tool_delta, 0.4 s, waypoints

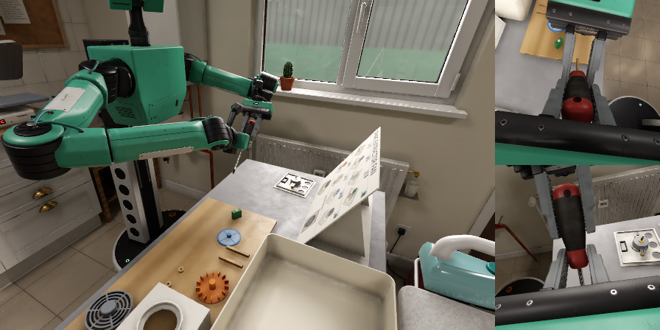R -2 334 791, 39 46 80, 90 0 -44, 26. L 10 306 817, -31 71 -64, -90 0 44, 33. Base. Camera 525, 1 47 88, 100 -3 0

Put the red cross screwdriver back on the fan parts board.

R500500500500500500474 L500499499500500500523 B500500500
